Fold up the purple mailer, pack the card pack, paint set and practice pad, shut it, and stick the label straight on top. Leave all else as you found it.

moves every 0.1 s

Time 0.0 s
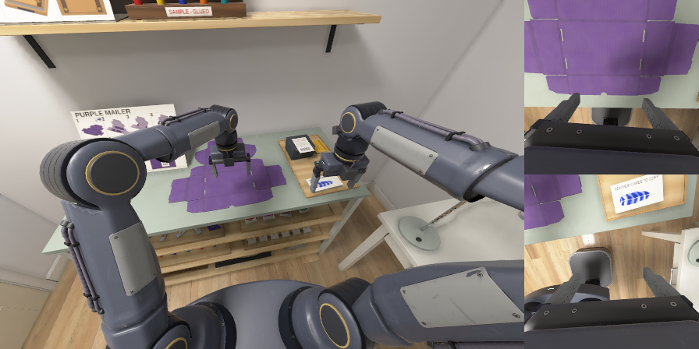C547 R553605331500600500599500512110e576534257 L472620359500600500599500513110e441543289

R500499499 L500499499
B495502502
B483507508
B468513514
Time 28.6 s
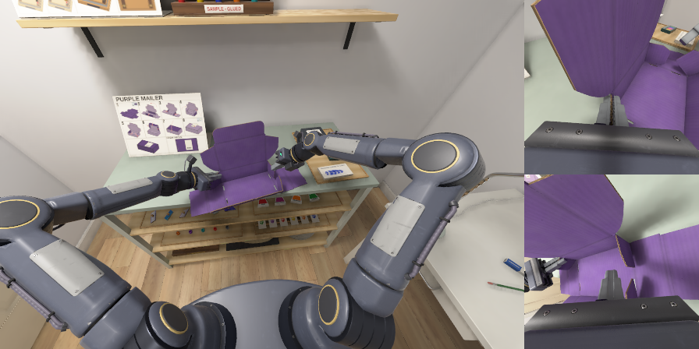C547 R511632380442577526582553522000e581552303 L452643379558551563573501432005e385573283

hold
R503501497508500490540
R507503496516500480540
R507503495520500475540
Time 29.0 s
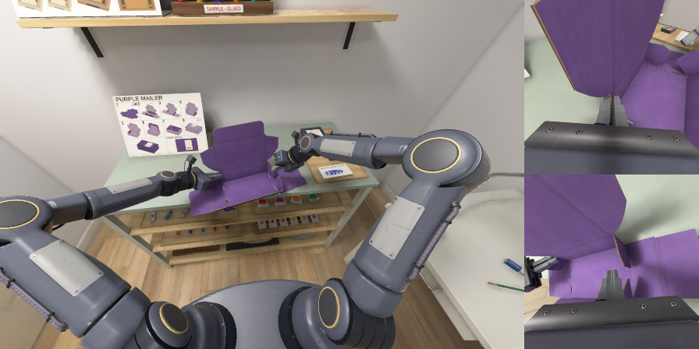C547 R512633379453581534588540527006e576548300 L452643379558551564573502432005e385573283

R508504496520500476538e461475480
R507509496517500479500e457480484
R507516496514501483500e452486491
R504530496508500490500
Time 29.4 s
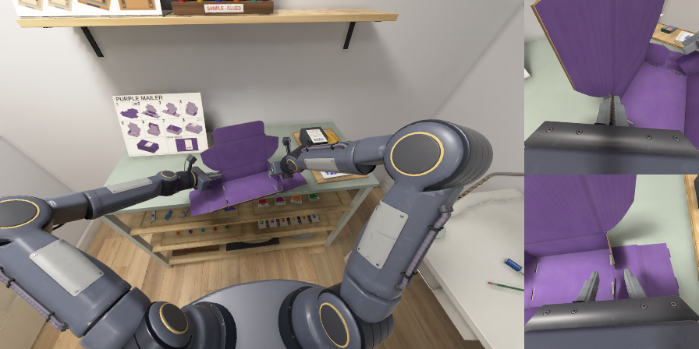C547 R515637378477581555594504532044e559539294 L452642380558551564573502432005e385573283

R502541498503500496500
R498537507
R492523516
R488511524
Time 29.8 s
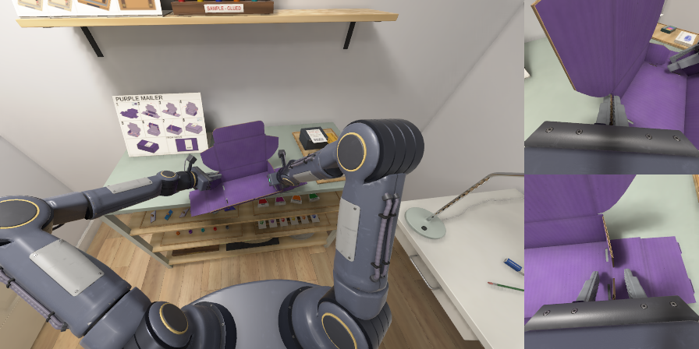C547 R514650380480580557594500533044e544542301 L452642379558551563573501432005e385573283

R487506525
R492506518
hold
hold
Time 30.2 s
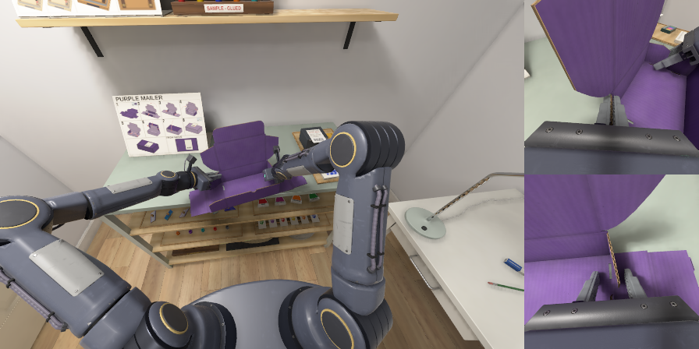C547 R510652387480580556594500533044e544547307 L452642379558551563573501432005e385573283

hold
R501500500501500500460
R501500500501500500460
R501500499501500500460
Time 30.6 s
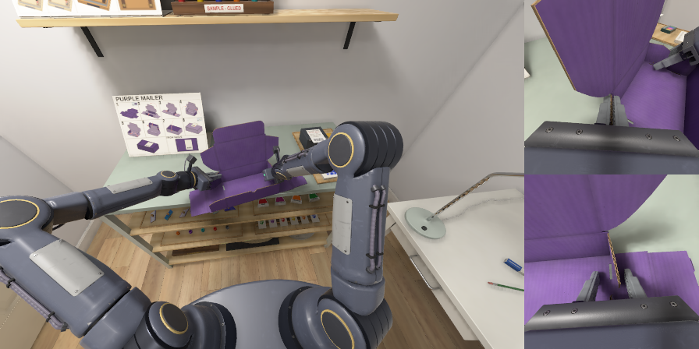C547 R510652387480580557594500533044e544546307 L452642379558551563573502432004e385573283

hold
hold
R501500500500501500470
hold
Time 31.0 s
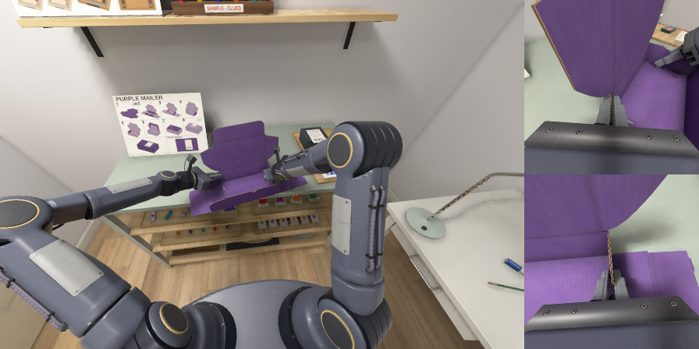C547 R510652387481580557595500533003e543546307 L452642379558551563573501432004e385573283

hold
hold
hold
hold
hold
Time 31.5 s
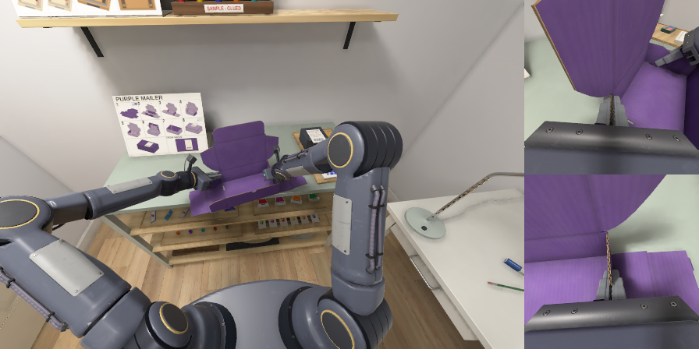C547 R510652387481580557595500532002e543546307 L452642379558551563573501432004e385573283

R500501495500502500500
R501501488500505500500
R501501481500509500500
R500501478500510500500
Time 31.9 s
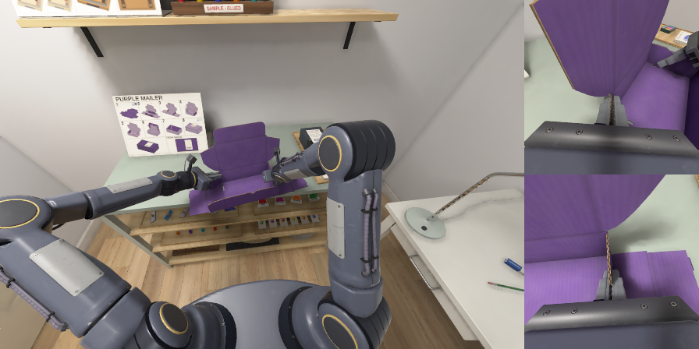C547 R510652384484580558596500526002e536544303 L452642379558552563573501432005e385573283

R499501478500510500500
R499501478500509500500
R499501482500508500500
hold
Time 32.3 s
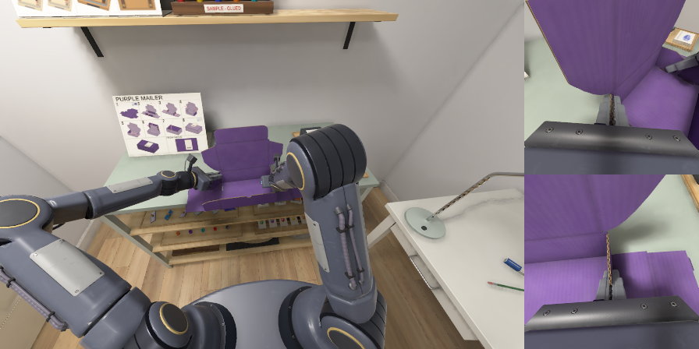C547 R511652376492580560599500513002e522543294 L452642379558552563573501431005e385573283

hold
hold
R499501500 L498507500498499501540
R499501502 L498505502498499501540
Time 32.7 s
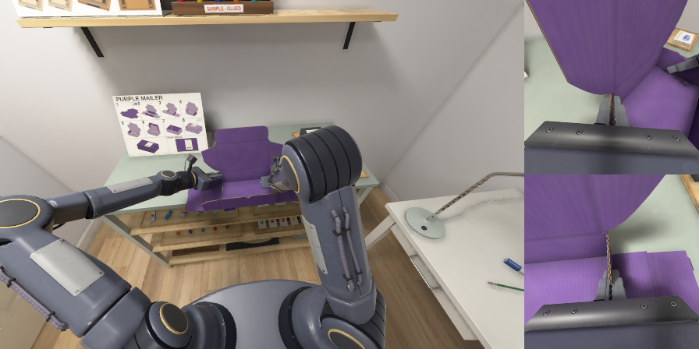C547 R511652376492580560599500513002e521543294 L452642379559551563573501431005e385573284

R499501503 L498504504498499502540
R499501503 L498503500498498502540
R500501502 L499506479493498505540
L499511458487497508528
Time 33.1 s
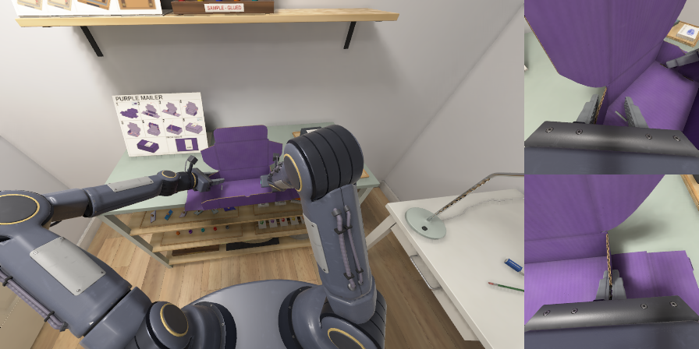C547 R510652377492580560599500513002e522543294 L452645375555558560574500433045e388569283

R502501499 L510506455481492502500
L522497465478486492500
L531492483475481483500
L533492500475479480500
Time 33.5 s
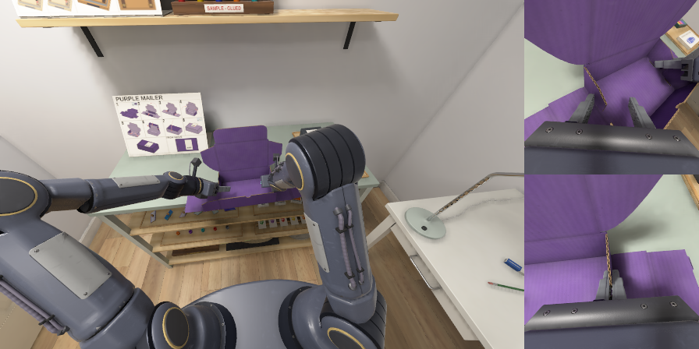C547 R510652377492580560599500514002e522543295 L460644364552569551584470454060e401553280

L530493513475478478500
L525494521475477478500
L520496529475477478500
L516498532477479480500
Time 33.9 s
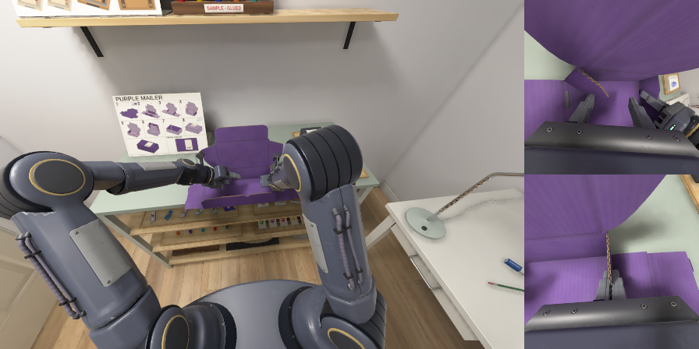C547 R510652377493580560599500512002e521543294 L469642372558569544579439492060e413552289

L508499522485486487500
hold
L500499500
hold
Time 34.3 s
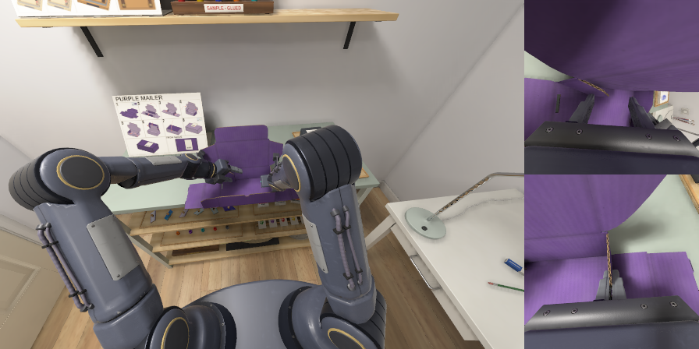C547 R510652377493580560599500512002e521543294 L471642378560568542571430510060e417553294

hold
L499499496
L493493481
L486485464500500501500
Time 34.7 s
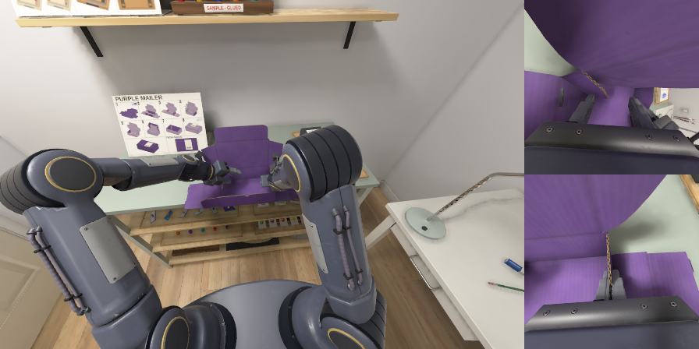C547 R510652377493580560599500512002e521543294 L469640373560568543571431510060e416552291

L482477454498501505500
L484475454496503511500
L488476453494504517500
L492481452493503520500
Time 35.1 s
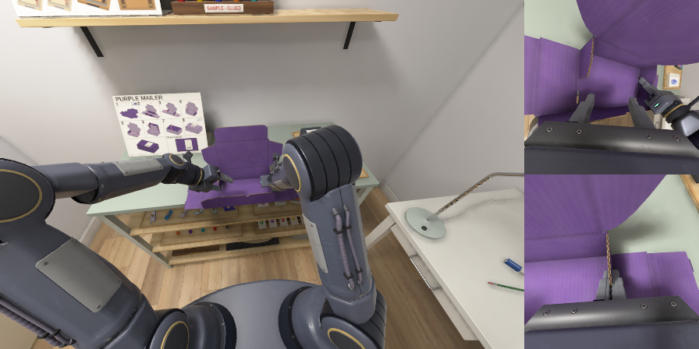C547 R510652377493580560599500512002e521543294 L463631354549579537582444511060e419540273

L495490449494501522500
L497502450495500522500
L497518459497500517500
L495529472498500509500
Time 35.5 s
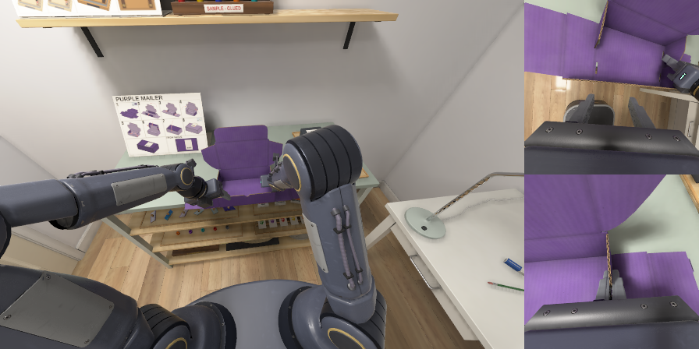C547 R510652377492580560599500512002e521543295 L462632338528590532593466513060e426533259

L487526488499501496500e495503508
L480513504501501484500e482507511
L477503520501501476500e474513521
L481498533499503473500
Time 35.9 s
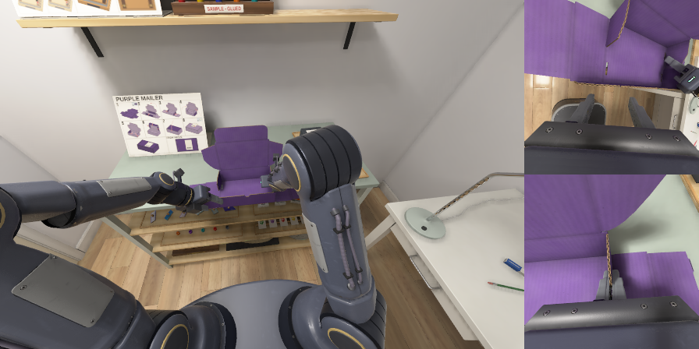C547 R510652377492580560599500513002e521543295 L454640340548582531584447512060e420536264

L493497541496506475500
L508500542494508482500
L526503536492509490500
L540505524492509496500
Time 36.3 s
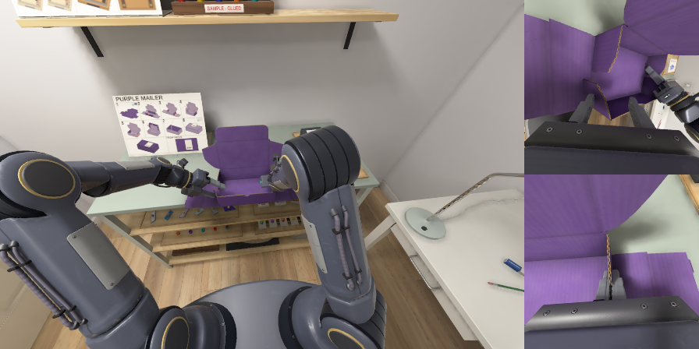C547 R511652377493580560599500512002e521543294 L458640355568572517571431510060e416547283

L548504504491509498500
L548502486490509499500
L534501481493507499500
L516500489
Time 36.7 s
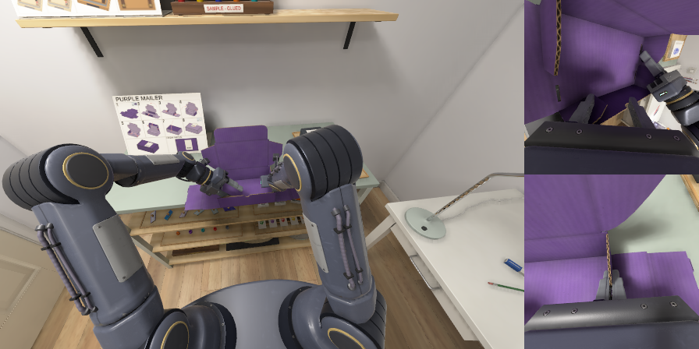C547 R510652377492580560599500513002e521543294 L474641352570572501571431510060e422549292

hold
L500499499500500500500
hold
hold
hold
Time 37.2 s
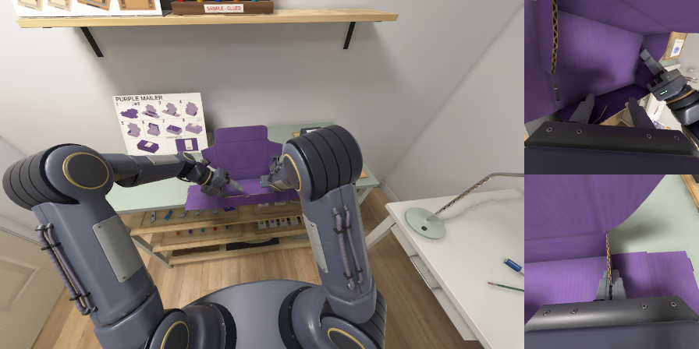C547 R510652377492580560599500513002e522543294 L474641352570572501571430510060e422549292

L500499500
L490496509503497501500
L474492522508492503500
L460490520510490505500
